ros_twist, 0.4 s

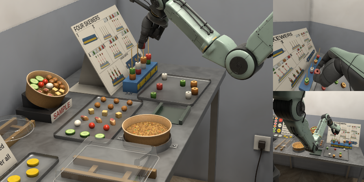R 748 127 196, 35 23 -91, 54 -84 0, 7, tips 20 37 148, 21 73 150, 9 54 76, -13 50 68. Base. Camera -542 1154 672, 73 -56 -38, -62 -79 -2

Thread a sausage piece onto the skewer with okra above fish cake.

twist: {linear: {x: 0.032, y: 0.024, z: 0.014}, angular: {x: 0.02, y: 0.00, z: -0.04}}
gripper: {position: 0.000}
thumb: {thumb_x: 0.000, thumb_y: 0.000, thumb_z: 0.000}
index: {index_x: 0.000, index_y: 0.000, index_z: 0.000}
middle: {middle_x: 0.000, middle_y: 0.000, middle_z: 0.000}
ring: {ring_x: 0.000, ring_y: 0.005, ring_z: -0.002}
cmd_vel: {linear: {x: 0.000, y: 0.000}, angular: {z: 0.000}}
